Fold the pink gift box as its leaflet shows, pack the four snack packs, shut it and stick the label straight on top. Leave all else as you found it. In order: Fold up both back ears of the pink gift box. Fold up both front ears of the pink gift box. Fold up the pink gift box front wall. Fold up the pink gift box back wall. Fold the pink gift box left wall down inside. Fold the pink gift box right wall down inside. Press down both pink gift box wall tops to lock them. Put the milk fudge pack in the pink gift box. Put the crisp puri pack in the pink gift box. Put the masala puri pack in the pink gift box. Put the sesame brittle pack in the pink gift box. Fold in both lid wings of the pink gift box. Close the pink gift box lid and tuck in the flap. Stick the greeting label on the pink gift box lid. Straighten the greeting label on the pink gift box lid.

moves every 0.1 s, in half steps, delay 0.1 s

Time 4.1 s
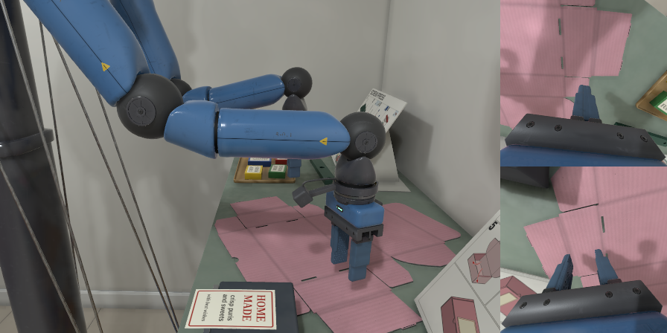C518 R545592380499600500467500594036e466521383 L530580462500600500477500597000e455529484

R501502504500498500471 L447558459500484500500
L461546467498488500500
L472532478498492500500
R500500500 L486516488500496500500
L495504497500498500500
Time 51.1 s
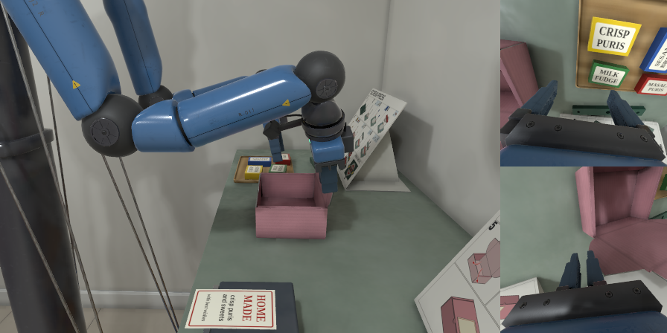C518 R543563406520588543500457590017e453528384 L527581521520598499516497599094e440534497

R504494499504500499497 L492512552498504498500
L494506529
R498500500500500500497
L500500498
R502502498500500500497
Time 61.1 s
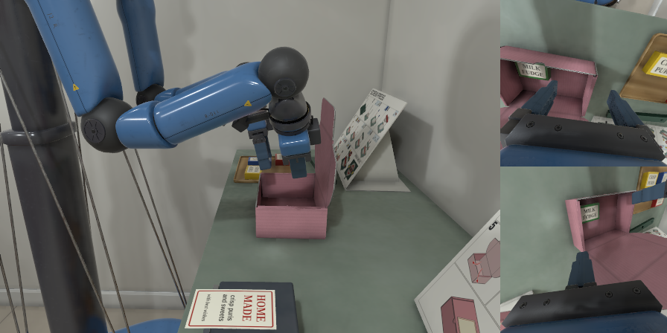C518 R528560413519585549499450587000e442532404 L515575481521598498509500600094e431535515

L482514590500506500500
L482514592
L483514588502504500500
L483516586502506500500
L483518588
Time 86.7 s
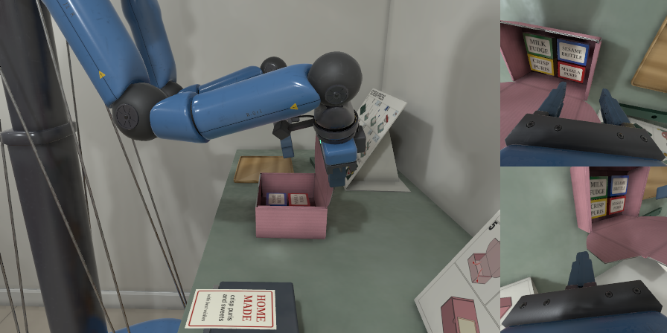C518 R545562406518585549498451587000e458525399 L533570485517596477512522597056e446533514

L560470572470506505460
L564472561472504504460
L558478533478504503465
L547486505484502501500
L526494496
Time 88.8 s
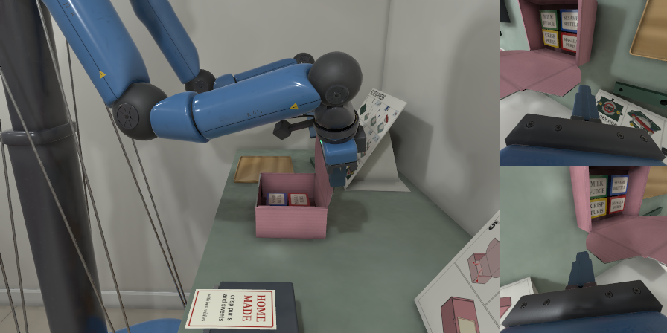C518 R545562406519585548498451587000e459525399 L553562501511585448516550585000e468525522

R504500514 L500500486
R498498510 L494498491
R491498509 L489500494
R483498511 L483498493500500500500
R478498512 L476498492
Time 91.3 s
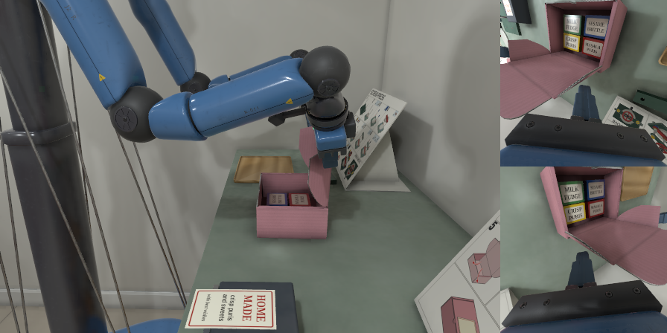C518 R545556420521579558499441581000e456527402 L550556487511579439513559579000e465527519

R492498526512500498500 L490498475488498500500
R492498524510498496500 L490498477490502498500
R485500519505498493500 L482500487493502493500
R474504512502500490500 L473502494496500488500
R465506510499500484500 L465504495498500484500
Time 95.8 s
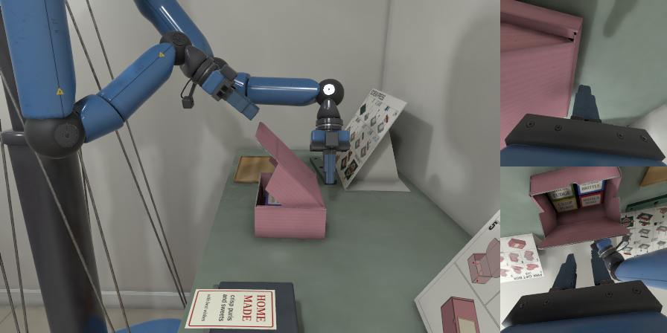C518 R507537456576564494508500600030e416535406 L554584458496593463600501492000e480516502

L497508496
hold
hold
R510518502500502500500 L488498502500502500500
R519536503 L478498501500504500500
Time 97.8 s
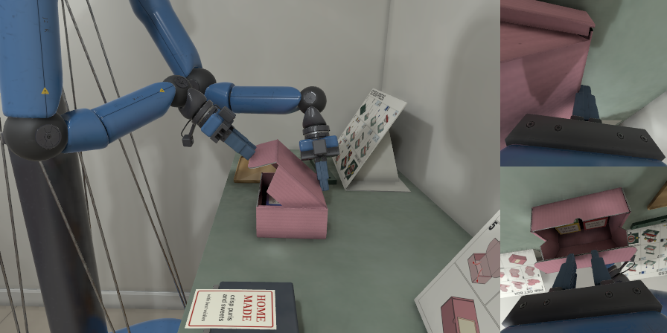C518 R505561458576565493509500600030e411534400 L551586457511592462598484492000e468524504

hold
R504504499 L498500498500500500500
R508524501 L498500498499500494500
R510546500 L498498498500502486500
R512556500499500508500 L498498498498502474500
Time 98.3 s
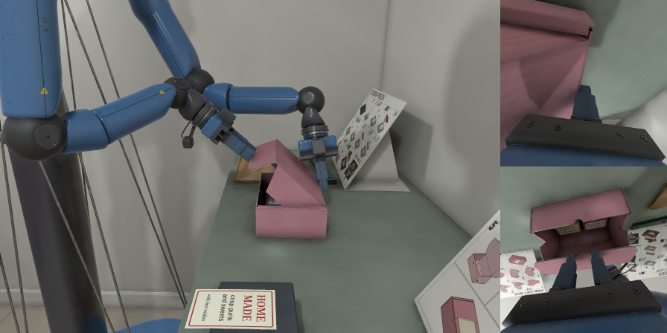C518 R506563458576565493509500600030e411534400 L551586457514591461598482492000e467525504

R514558498501500518500 L500496498497500466500
R516550499501500522500 L500496500496500464500
R518540499502500524500 L500496500496500464500
R520524499502500524500 L500498500497500466500
R514516498501500522500 L500500500497500468500
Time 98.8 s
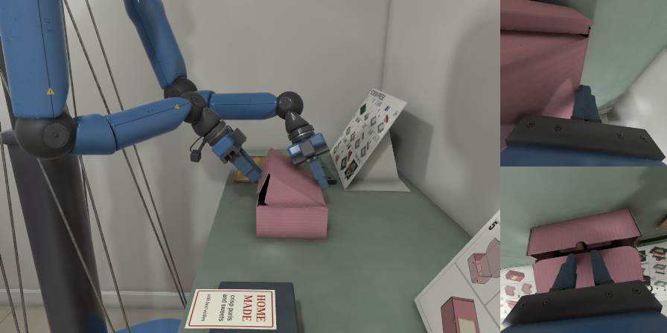C518 R509577457565576494509500600030e414535405 L551585457539582459588454492000e453531508

R498514500503500518500 L500500500497500468500
R484512499502500514500 L498500500497500466500
R469490485 L498500500496500462500
R459466468500502502500 L498500500496500462500
R458460440 L498498500496500462500
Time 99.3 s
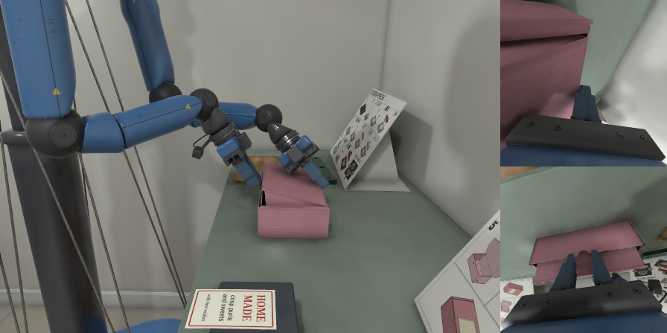C518 R507580456553585496508500600030e415535407 L552584457563565457570429493000e442534512

R467466418 L498496500496500462500
R480476414 L498496498495500466500
R490484423 L498498500496500472500
R497492454 L498502500497500482500
R502498486498500500500
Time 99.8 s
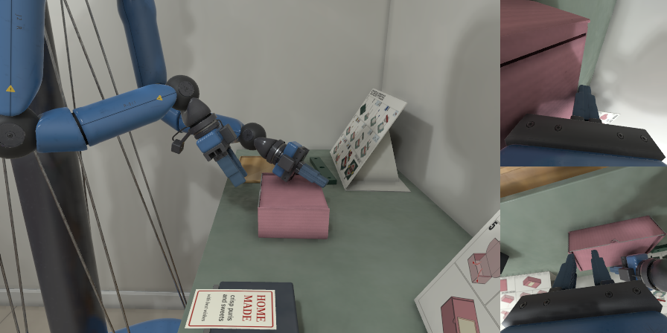C518 R499571436553585496509499600030e399532399 L552581456579542455544411495000e435535514

hold
hold
hold
hold
hold
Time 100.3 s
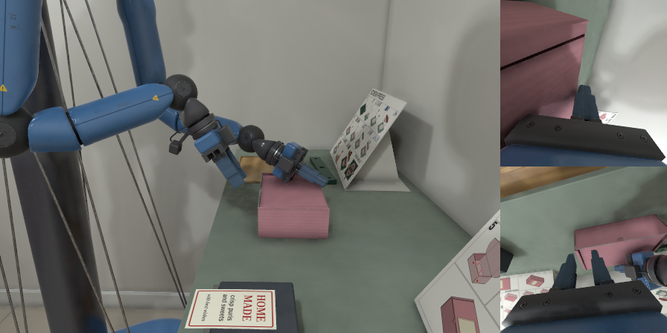C518 R498571434553585495509500600030e398532399 L552582457580540456543410496000e435535514

R507502505
hold
hold
hold
hold
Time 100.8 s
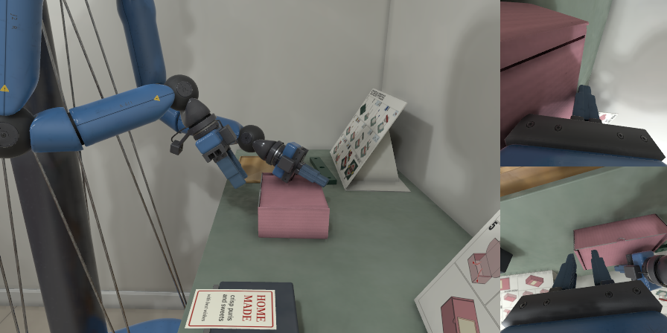C518 R499571435553585495509500600030e399532399 L552582457581541457543410496000e435535514

R507498469510508498510 L492480499498504498528
R514494433522518497500 L486458504499504504500
R517492412528524496500 L485460506499502518500
R515490402531526493500 L483478511502500536500
R516490396531528493500 L482490515505500544500
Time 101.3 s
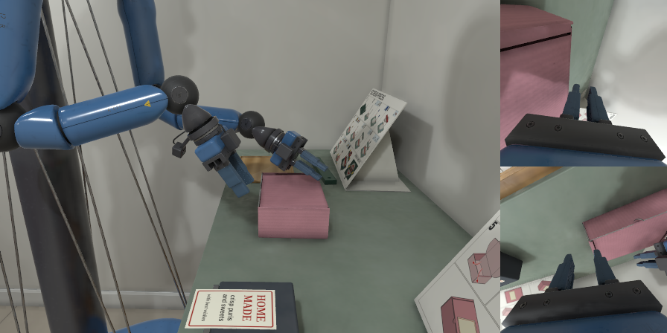C518 R502570420555584502522483596040e392531404 L550575459575550456553415495025e432535515

R518492394531528493500 L481494519505500546500
R520494394531528493500 L481496521505500548500
R520494396531528493500 L481496521507498547500
R520490396531528493500 L477496522507498547500
R516490394532528495500 L475494524506498550500
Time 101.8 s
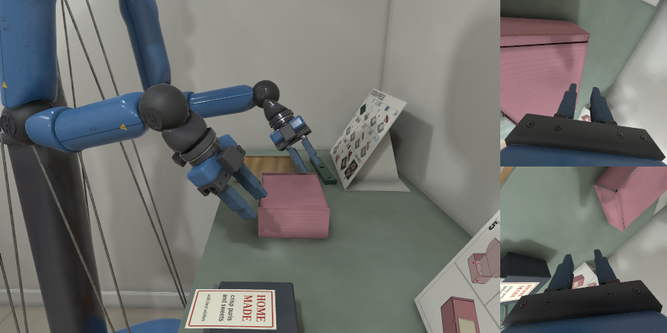C518 R507568391562577512543453577040e398532419 L544574464547579460584446492028e439534513

R504494394534530495500 L475492522506500550500
R490500396535532492500 L475492522507500547500
R465506406537534492500 L475492522507498547500
R443512420538532494500 L477490522505498546500
R425518437534530495500 L484492515502500528500
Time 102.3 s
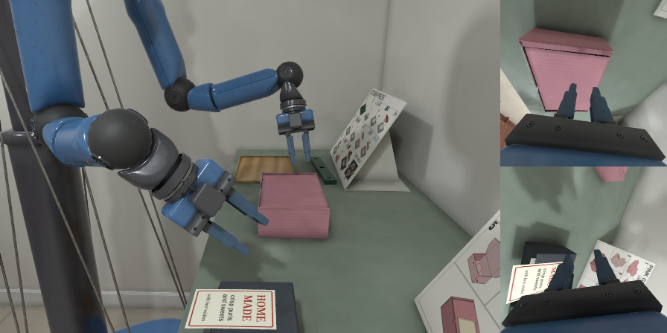C518 R503568364572568518557429542040e413535417 L537571470507593465599489491028e454531510

R413524449532530495500 L495498507502500510500
R408526458532528495500
R415524463530524495500
R433518470524520496500
R454514479516514498500
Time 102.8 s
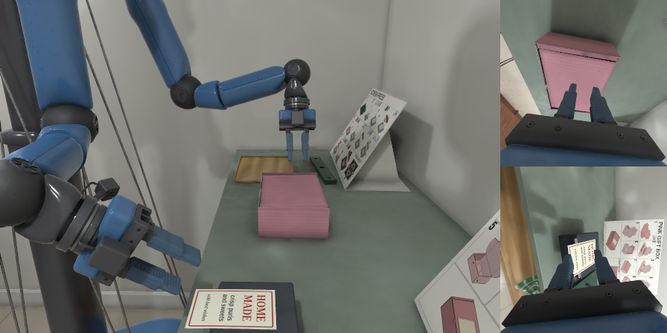C518 R481573350580557517558418504040e417535419 L535571471499594466600497491028e459529510

R476510490
R494504499502502502500
R500500502
hold
hold
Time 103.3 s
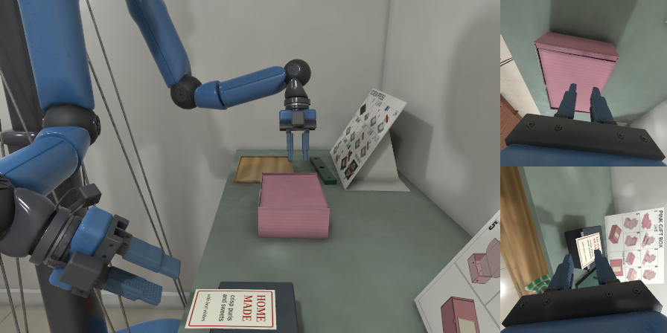C518 R476575348581556516557418497040e418535418 L536571471499594466600497491028e459529510

hold
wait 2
R498500498
R497500496
hold
hold
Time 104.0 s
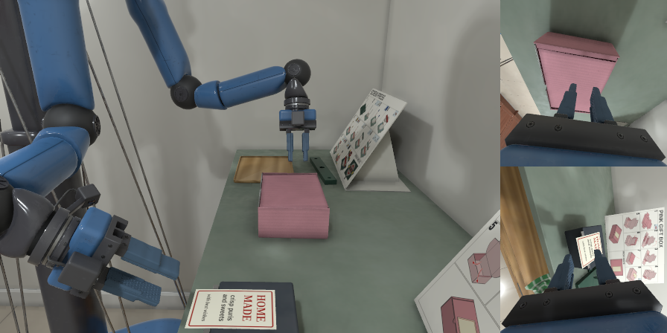C518 R476575348581556516557418497040e418535417 L536571471500594466600497491028e459529510

hold
R526512498
R552526496500498500500
R554526498
R542518497
R524510498
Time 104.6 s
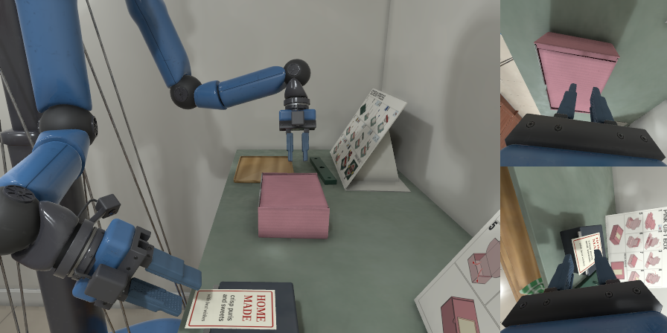C518 R484579347581556517558418497040e418535414 L536571471500594466600497491028e459529510

hold
hold
R498498500500500500460
hold
hold
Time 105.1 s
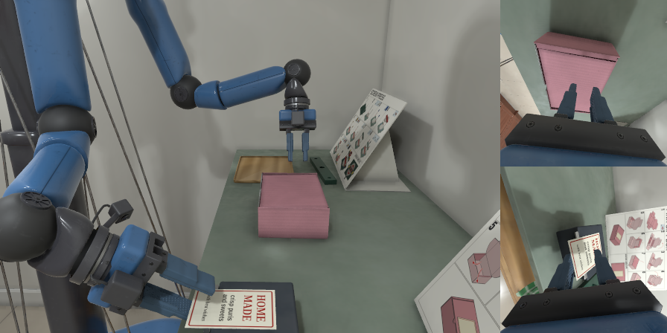C518 R487580347581556517558418497040e418535413 L536571471500594466600497491028e459529510

hold
hold
hold
hold
hold
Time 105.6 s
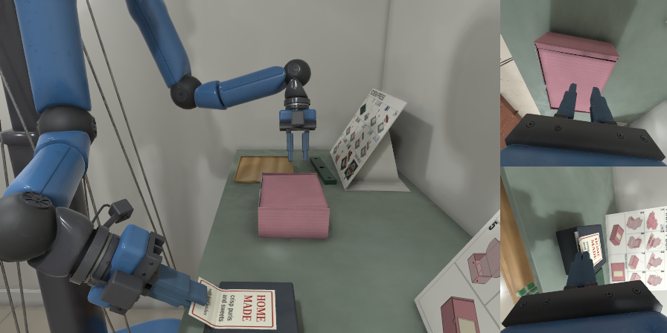C518 R488580347581556517557418497000e418535413 L536571471500594466600497491028e459529510

hold
hold
R492480501
R488454502
R488426504
R496410511
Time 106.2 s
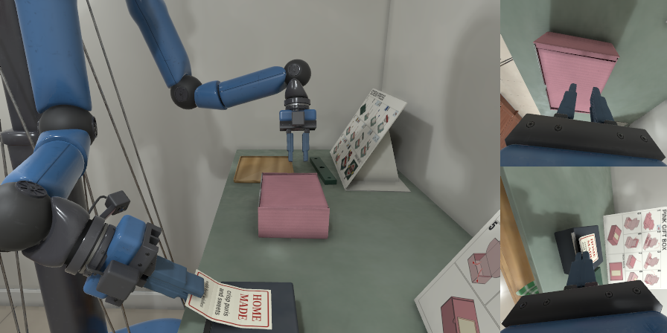C518 R486575347581556517558418497000e418535414 L536571471499594466600497491028e459529510

R527420528500500498500
R562440545499500496500
R580454556499500494500
R584464560501502494500
R586468559501502494500
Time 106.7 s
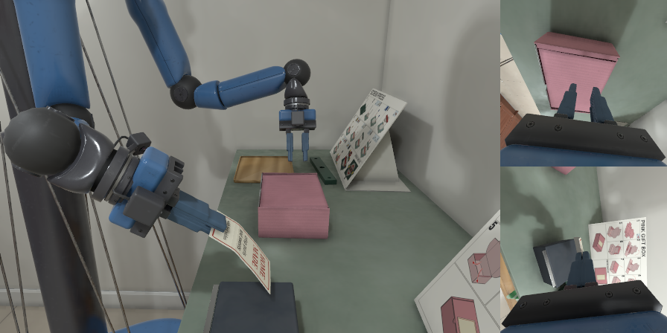C518 R496557356582555516556417498000e415535418 L536571471500594466600497491028e459529510

R583468562499500494500
R572476574499500494500
R562484585501502494500
R545498596501502494500
R529508605499500494500
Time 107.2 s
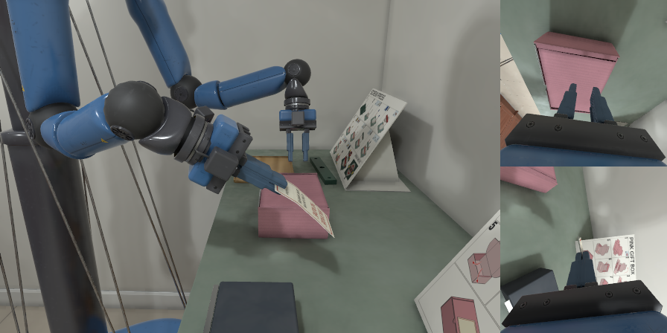C518 R517550375584551515552415497000e409534419 L536571471500594466600497491028e459529510

R513516607499500494500
R505520607
R501524607501500496500
R501526607501502494500
R502526605
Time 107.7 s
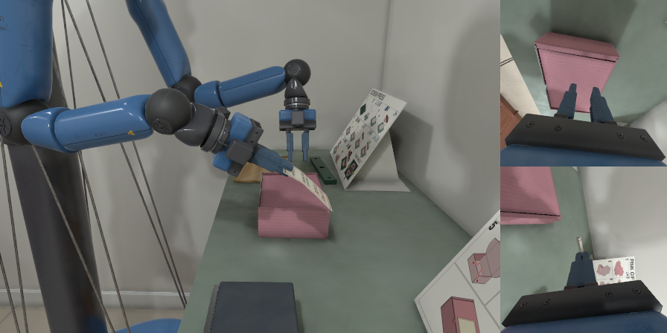C518 R522554404587548514549413497000e394531417 L536571471500594466600497491028e459529510

R503524607499500496500
R501524607499500496500
R501522607501500494500
R502522605
R501520597501500496500
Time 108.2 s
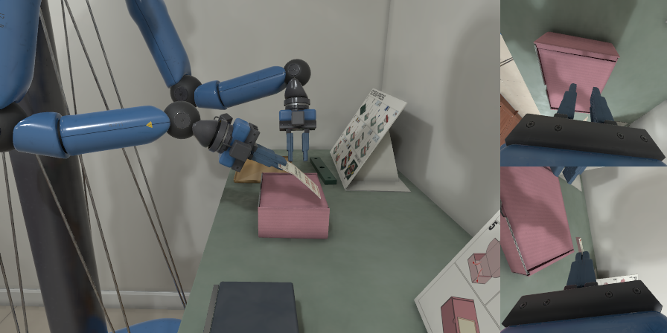C518 R522561436589544513544410497000e396532401 L536571471500594466600497491028e459529510

R500514577499500496500
R500510555500500498500
R500506528
hold
hold
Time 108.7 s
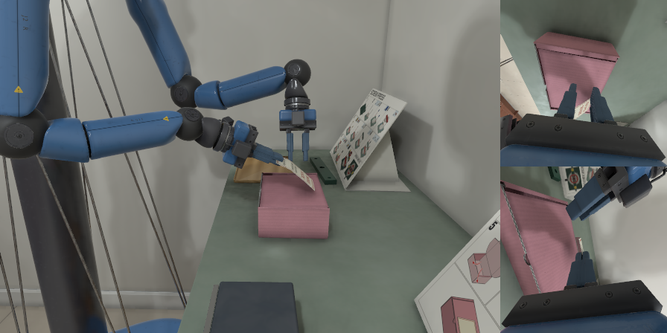C518 R522564451590542512542409496000e403533400 L536571471500594466600497491028e459529510

hold
hold
hold
R506510499500498500500
R510520498500496500500
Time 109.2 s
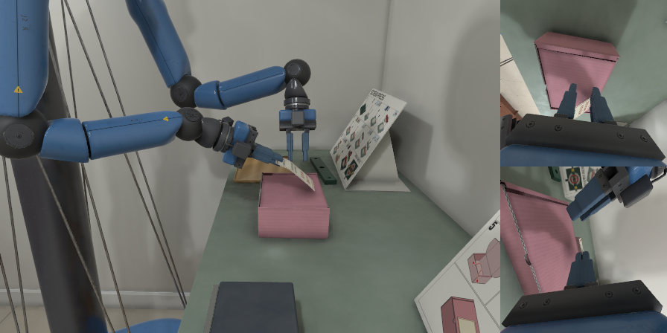C518 R522564451590542513542410496000e403533400 L536571471500594466600497491028e459529510

R508520499500496500500
R502514498
R492518499
R486522500 L499500496502500500500
R484524502 L496502476506500499500
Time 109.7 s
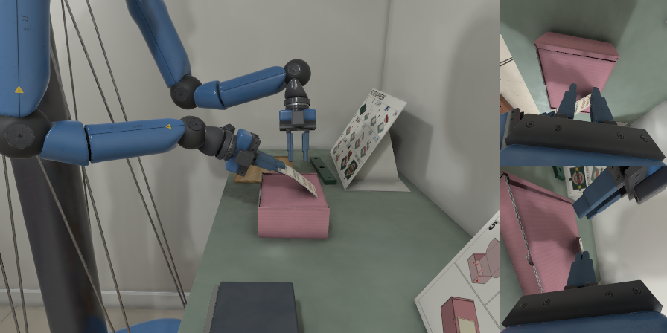C518 R523569451590542515542409498000e403533400 L536571471500594466600497491028e459529510

R484528502 L495506452510498500500
R488530500 L494510434516498499500
R490530500 L494514424518498499500
R492530499 L495524428516498498500
R494528499 L495534442514498498500
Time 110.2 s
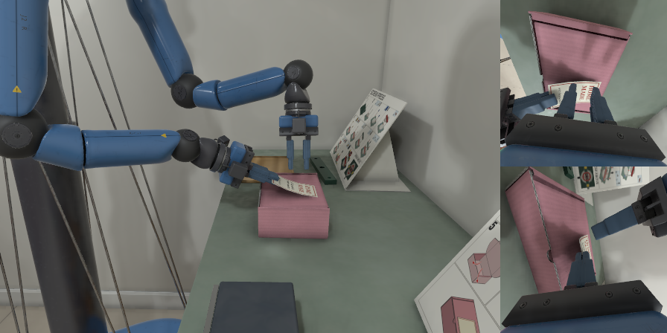C518 R520577451590542515542409498000e403533399 L534573458500597477600498492028e461527503

R496518501 L495540468
L497540492
L500530502
L500518502
L500510500
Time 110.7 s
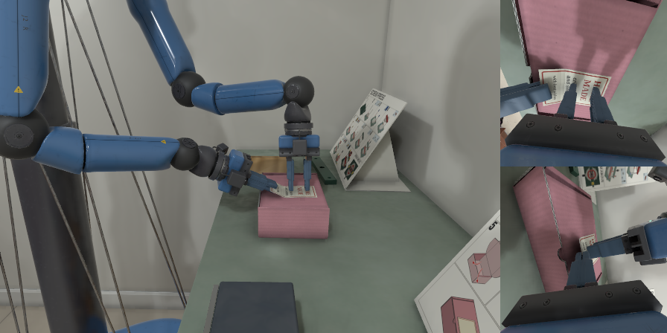C518 R519581451590542515542409497000e403533399 L534583450501598483600498493028e463525498

hold
hold
R500494502500500500510
R500492500500500500513
R500492500
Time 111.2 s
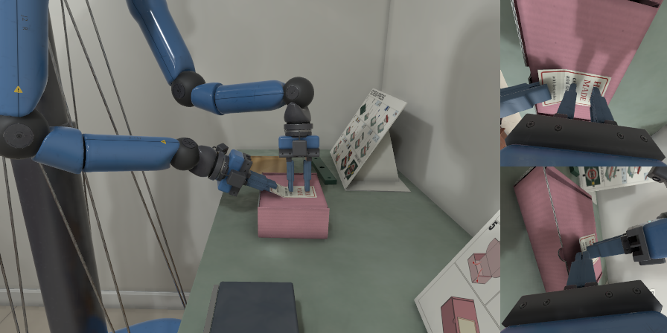C518 R519581451590542515543410497000e403533399 L534583450501599483600497493028e463525498

R498496500
hold
R502498500
R498494500
R492490499
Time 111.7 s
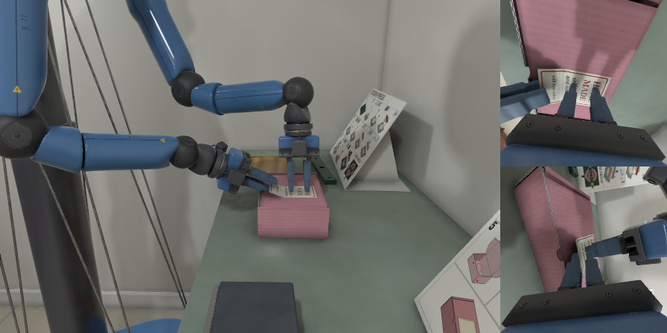C518 R518580451590542515543410498014e403533399 L534583450502598483600497493028e463525498

R482490501
R472490502
R457482499502500510500
R448474490501500520527
R458476462502502528500
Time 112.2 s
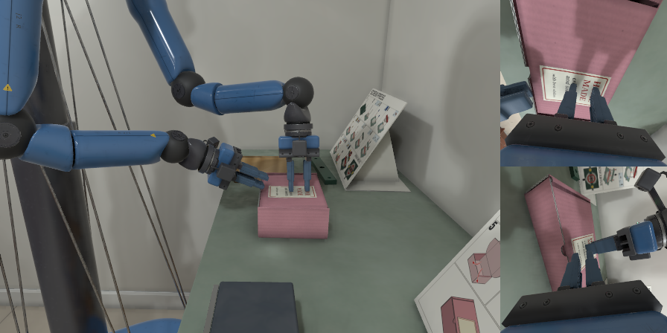C518 R511576451588544515545411497014e399532394 L534583450502598483600497493028e463525498

R476478435503502532500 L496506501
R495482416503500530500 L478490501
R506486410502500528500 L460476502
R510486407500500526500 L456488505
R510486409500498526500 L460514504
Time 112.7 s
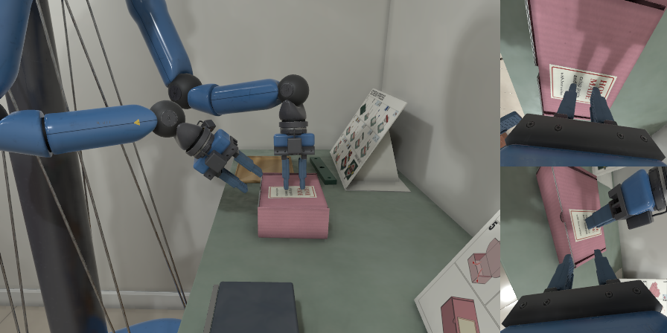C518 R506571433573566515568427494041e387529399 L530581450501598483600497493028e459527500

R510488409502498526500 L478524503
R511488413502500526500 L494518501
R511492427501500522500
R508496446501500516500
R504498471
